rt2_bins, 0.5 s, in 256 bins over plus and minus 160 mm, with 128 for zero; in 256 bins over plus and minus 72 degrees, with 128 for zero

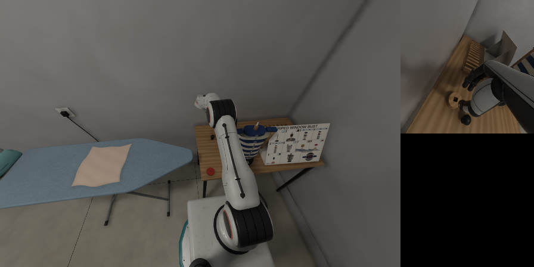R 771 -99 120, 9 -2 -100, -14 -99 0, 40, tips 21 36 177, 34 97 178, 9 97 178, -14 57 94, -30 56 84. Base. Camera 19 147 920, 64 -8 -77, -13 -99 0

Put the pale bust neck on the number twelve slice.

0 128 128 128 128 128 128 102 128 112 128 128 145 128 128 145 128 128 128 128 128 128 128 128 128 128
